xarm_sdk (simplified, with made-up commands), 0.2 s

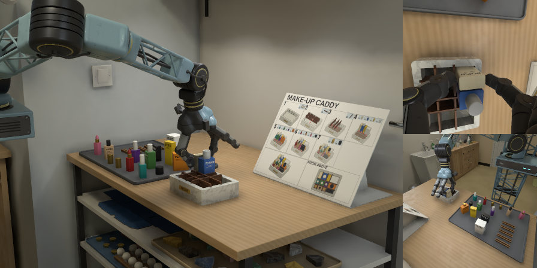R 640 -273 97, 22 19 -96, 97 4 23, 48, tips 0 -37 176, 30 120 161, 0 34 178, -30 119 162. Camera -156 -1680 544, 48 85 -22, 87 -50 -1
arm.set_servo_cartesian([640.1, -273.1, 96.9, 166.5, -10.1, 94.8])
arm.set_gripper_position(266)
arm.move_thumb(0.0, -36.6, 176.0)
arm.move_index(30.3, 119.8, 161.3)
arm.move_middle(0.0, 34.3, 177.5)
arm.move_ring(-30.3, 118.8, 161.9)

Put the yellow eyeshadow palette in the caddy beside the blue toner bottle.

arm.set_servo_cartesian([640.2, -273.3, 100.8, 166.5, -10.1, 94.8])
arm.set_gripper_position(279)
arm.move_thumb(0.0, -38.6, 176.0)
arm.move_index(30.3, 124.8, 157.3)
arm.move_middle(0.0, 36.3, 178.6)
arm.move_ring(-30.3, 123.7, 158.3)
